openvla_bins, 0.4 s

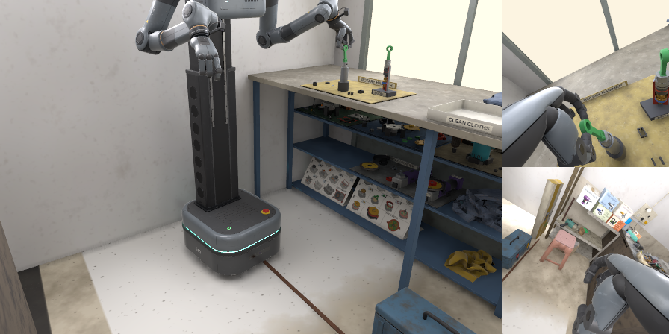R -128 -282 1214, 1 91 41, 31 38 -87, 22, tips 17 19 107, 26 73 109, 6 44 75, -13 40 66. L 426 -535 1710, 9 95 30, -68 28 -67, 10, tips 17 -27 107, 25 -63 109, 6 -44 66, -13 -42 58. Base. Camera 1242, -2 -92 -40

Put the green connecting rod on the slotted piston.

128 128 128 128 128 128 60 128 128 128 128 128 128 128 128 128 128 128 128 131 132 125 146 123 139 0 128 128 128 128 128 128 128 128 128 128 128 128 128 128 128
